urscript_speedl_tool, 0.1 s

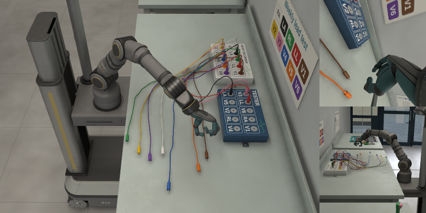R 161 963 773, 5 87 -48, 99 -9 -5, 9, tips 15 24 91, 15 55 91, 6 36 62. Base. Camera 1917, -1 72 69, 100 1 0

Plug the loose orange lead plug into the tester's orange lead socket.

speedl(in_tool([-0.003, -0.056, 0.157, 0.04, -0.40, -0.20]), a=5)
rq_move(225)
set_thumb([0.000, 0.000, 0.000])
set_index([0.000, 0.000, 0.000])
set_middle([0.000, 0.000, 0.000])
set_base([0.000, 0.000, 0.00])
